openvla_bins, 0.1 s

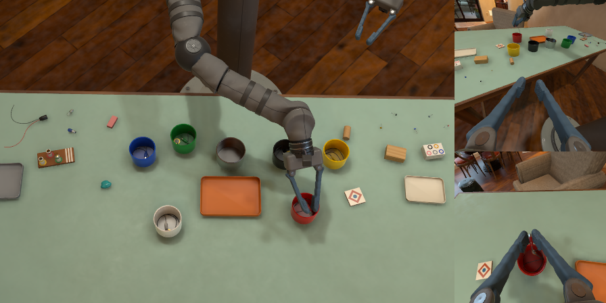R 229 154 1632, 17 96 21, -97 20 -14, 8. L 439 -365 1892, -51 86 -1, -82 -49 29, 23. Camera 2422, 3 -47 -88

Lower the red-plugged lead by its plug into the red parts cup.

128 128 138 131 128 127 12 128 128 128 128 128 128 48
